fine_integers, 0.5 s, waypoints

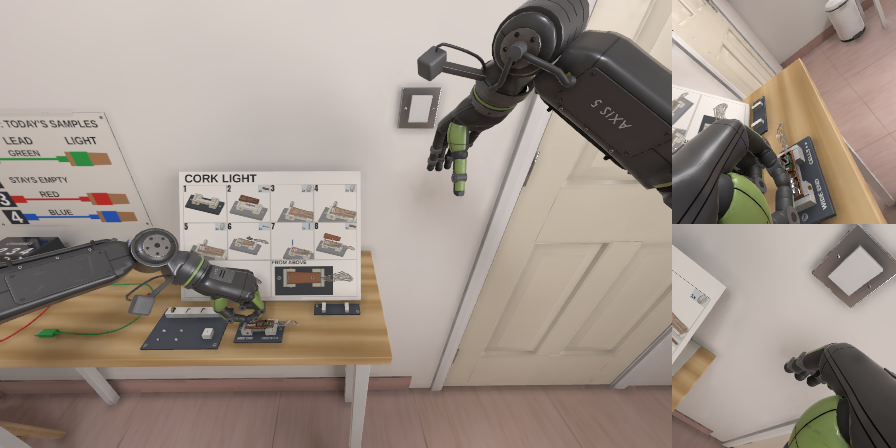R 550 -203 1109, 0 0 -100, 100 0 0, 96, tips 15 -12 123, 21 106 124, 4 106 125, -13 107 122, -28 104 102. L 470 170 829, 1 -14 -99, -10 99 -14, 0, tips 18 -39 106, 19 -51 108, 6 -45 64, -10 -42 58, -22 -41 53. Base. Camera 112 -1 1275, 86 -2 -52, -2 -100 0
54954,-20321,110866,-22201,-22203,39,9600,1497,-1202,12307,2111,10563,12425,396,10632,12533,-1253,10667,12163,-2814,10435,10223,46967,17046,82867,-1528,31287,-2233,0,1767,-3899,10638,1947,-5072,10776,643,-4488,6435,-978,-4159,5780,-2163,-4099,5265,0,0,0

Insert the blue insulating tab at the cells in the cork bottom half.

54954,-20334,110865,-22200,-22201,33,9600,1492,-1200,12307,2112,10562,12425,393,10631,12533,-1256,10666,12164,-2816,10434,10224,47003,17112,82443,-1529,31286,-2235,0,1771,-4207,10532,2040,-4730,10547,642,-4489,6426,-979,-4241,5694,-2085,-4018,5336,1,1,-1
